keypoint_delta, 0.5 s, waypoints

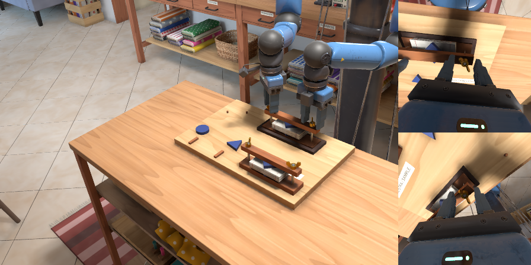R 167 717 1153, 0 100 0, -17 0 99, 44. L 278 718 1040, 0 100 0, 63 0 -77, 46. Base. Camera 837, -6 57 82, 99 10 0

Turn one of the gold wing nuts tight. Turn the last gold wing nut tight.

R500500499503500543497500459 L500500500481501539519500460 B500500500
